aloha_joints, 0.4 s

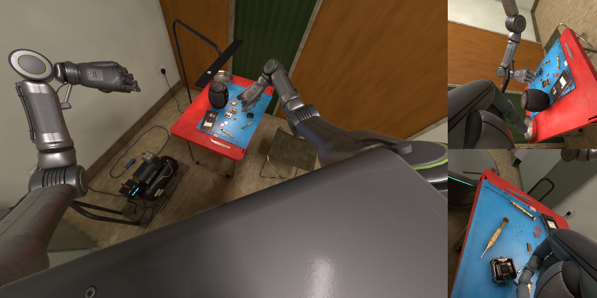R joints 41 31 55 66 -104 -106, 691 -380 17, 13 4 -99, -27 96 0, 0, tips 21 46 128, 23 62 130, 8 53 77, -12 50 68, -26 48 62. L joints 46 23 92 74 -92 -85, 731 152 263, 58 -31 -75, 36 93 -11, 11, tips 18 -35 148, 18 -77 150, 7 -52 88, -12 -48 78, -26 -46 71. Torso joints 380. Camera 120 -23 654, 49 -17 -85, -33 -94 0
[0.799, 0.400, 1.613, 1.296, -1.602, -1.486, 0.10, 0.018, -0.035, 0.148, 0.018, -0.077, 0.150, 0.007, -0.052, 0.088, -0.012, -0.048, 0.078, -0.026, -0.046, 0.071, 0.723, 0.537, 0.953, 1.149, -1.807, -1.859, 0.00, 0.021, 0.046, 0.128, 0.023, 0.062, 0.130, 0.008, 0.053, 0.077, -0.012, 0.050, 0.068, -0.026, 0.048, 0.062, 0.380]

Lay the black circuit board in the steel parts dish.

[0.799, 0.400, 1.613, 1.296, -1.602, -1.486, 0.10, 0.018, -0.035, 0.148, 0.018, -0.077, 0.150, 0.007, -0.052, 0.088, -0.012, -0.049, 0.078, -0.025, -0.047, 0.070, 0.719, 0.552, 1.012, 1.175, -1.836, -1.810, 0.00, 0.021, 0.050, 0.126, 0.023, 0.058, 0.127, 0.008, 0.053, 0.077, -0.012, 0.050, 0.068, -0.025, 0.048, 0.062, 0.380]
